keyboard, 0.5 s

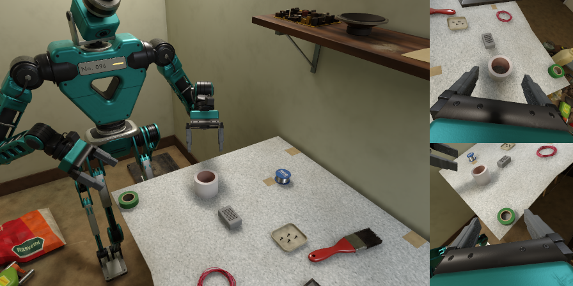R -322 584 709, 80 60 -5, -12 8 -99, 94. L -26 564 824, 4 66 -75, -100 0 -5, 94. Camera 694, 1 55 83, 100 -1 0

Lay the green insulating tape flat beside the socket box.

R> d19 f35 w1 k4 e4 j2
